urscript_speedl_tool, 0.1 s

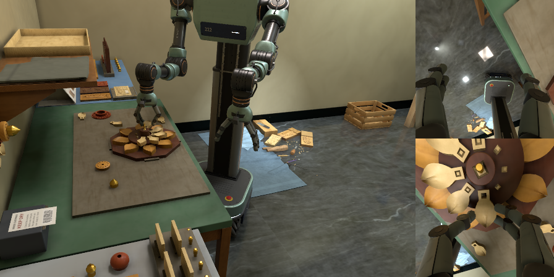R -238 638 1339, 0 100 0, -100 0 6, 30, tips 0 -24 145, 12 25 146, -12 22 146. L 136 559 1046, 0 100 0, -94 0 33, 126, tips 0 75 145, 12 -74 147, -12 -74 147. Base. Camera 720, 2 47 88, 100 -5 0

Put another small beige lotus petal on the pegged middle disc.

speedl(in_tool([-0.002, 0.000, 0.022, 0.00, 0.00, 0.00]), a=5) # right
rq_move(226) # right
set_thumb([0.000, 0.000, 0.000]) # right
set_index([0.000, 0.000, 0.000]) # right
set_middle([0.000, 0.000, 0.000]) # right
speedl(in_tool([0.000, 0.000, 0.000, 0.00, 0.00, 0.00]), a=5) # left
rq_move(0) # left
set_thumb([0.000, 0.000, 0.000]) # left
set_index([0.000, 0.000, 0.000]) # left
set_middle([0.000, 0.000, 0.000]) # left
set_base([0.000, 0.000, 0.00])
